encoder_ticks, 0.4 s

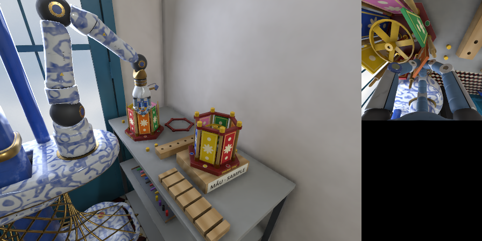R joints -62 4 -58 128 8 49 111, 384 43 163, 2 5 -100, -38 -92 -5, 2, tips 0 -11 146, 6 5 145, -6 6 145. Torso joints 478. Base. Camera 55 -745 542, 52 72 -46, 81 -58 2
1342,2093,1385,3502,2140,2607,3313,2,0,-11,146,6,5,145,-6,6,145,478,0,0,2048

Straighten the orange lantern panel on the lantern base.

1351,2104,1390,3501,2154,2604,3274,0,0,0,141,-3,-2,139,2,-2,140,478,0,0,2048
